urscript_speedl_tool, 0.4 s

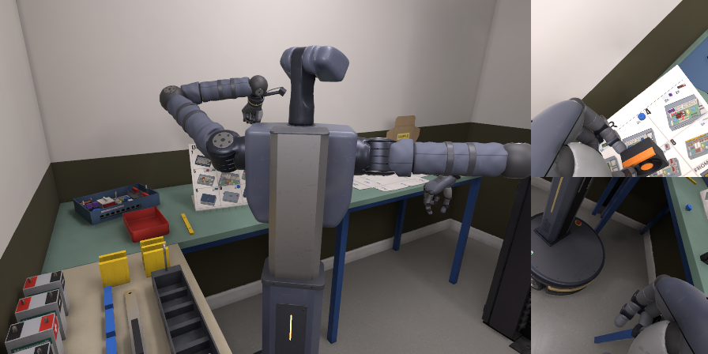R 635 458 1034, 12 99 1, -99 12 -2, 18, tips 15 24 124, 15 70 125, 7 44 73, -10 40 66, -21 39 60. L -39 209 1297, 0 100 9, 25 9 -96, 6, tips 15 -33 124, 16 -64 125, 7 -45 63, -10 -43 55, -22 -42 51. Base. Camera 547, 0 31 95, 100 -1 0

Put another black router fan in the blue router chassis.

speedl(in_tool([0.000, 0.000, 0.000, 0.00, 0.00, 0.00]), a=5) # right
rq_move(206) # right
set_thumb([0.000, 0.000, 0.000]) # right
set_index([0.000, 0.000, 0.000]) # right
set_middle([0.000, 0.000, 0.000]) # right
set_ring([0.000, 0.000, 0.000]) # right
set_little([0.000, 0.000, 0.000]) # right
speedl(in_tool([-0.268, -0.148, 0.009, -0.05, -0.02, -0.29]), a=5) # left
rq_move(255) # left
set_thumb([0.000, 0.000, 0.000]) # left
set_index([0.000, 0.000, 0.000]) # left
set_middle([0.000, 0.000, 0.000]) # left
set_ring([0.000, 0.000, 0.000]) # left
set_little([0.000, 0.000, 0.000]) # left
set_base([0.000, 0.000, 0.000])
